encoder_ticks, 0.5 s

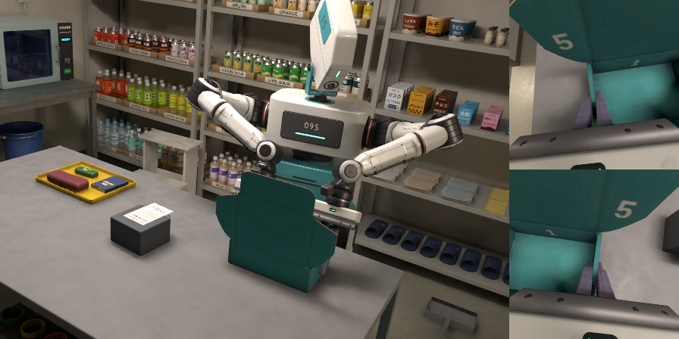R joints 112 15 -116 93 -96 67 89, 558 -60 30, 43 -6 -90, -15 -99 0, 9. L joints 117 32 -125 97 -91 53 56, 589 158 36, 43 -6 -90, -15 -99 -1, 10. Torso joints 310. Base. Camera 1672 304 718, -89 -28 -37, -34 94 9
3317,2219,729,3111,954,2811,3059,9,3379,2407,626,3146,1011,2652,2688,10,310,0,0,2048

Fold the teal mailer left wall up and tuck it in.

3312,2219,726,3109,955,2808,3055,7,3353,2407,640,3134,1008,2657,2681,7,307,0,0,2048
